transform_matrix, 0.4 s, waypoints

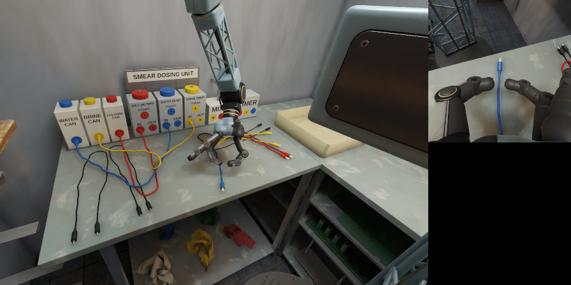R 480 -32 858, -45 51 -73, 64 76 14, 19, tips 0 -22 158, 30 124 157, 0 20 160, -30 125 157. Camera 119 391 1332, 59 -58 -56, -67 -74 7
matrix: -0.627 0.635 -0.451 0.480 0.400 0.759 0.514 -0.032 0.668 0.142 -0.730 0.858; gripper: 0.019; thumb: 0.000 -0.022 0.158; index: 0.030 0.124 0.157; middle: 0.000 0.020 0.160; ring: -0.030 0.125 0.157

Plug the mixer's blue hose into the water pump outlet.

matrix: -0.660 0.625 -0.416 0.452 0.444 0.772 0.456 0.001 0.606 0.116 -0.787 0.819; ring: -0.030 0.125 0.156
